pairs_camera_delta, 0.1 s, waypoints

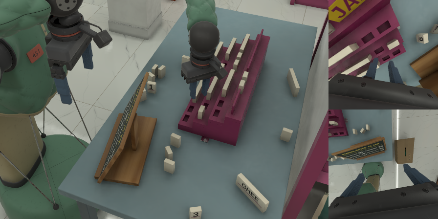R -190 -64 795, -1 71 71, -24 68 -69, 110. L 109 -53 1152, 0 71 70, -92 28 -29, 30. Base. Camera 877, 0 -71 -70

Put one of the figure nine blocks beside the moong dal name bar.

R: position x=+0 y=+1 z=+0 rotation rx=+0.0 ry=+0.1 rz=+0.0 | L: position x=-41 y=+54 z=-47 rotation rx=+0.2 ry=-17.0 rz=-16.5 | base forward=+0 left=+0 turn_left=+0.0
